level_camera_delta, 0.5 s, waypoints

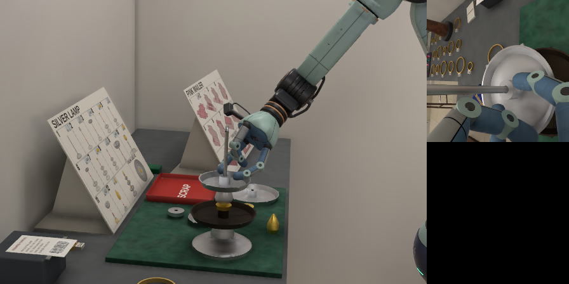R 46 404 1251, -60 59 -54, 44 81 39, 38, tips 0 28 102, 23 13 146, -23 14 147. Base. Camera 601, 1 27 96, 100 -4 0

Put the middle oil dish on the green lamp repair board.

R494510495501500501501t500500499i501499500m500500500 B499500500
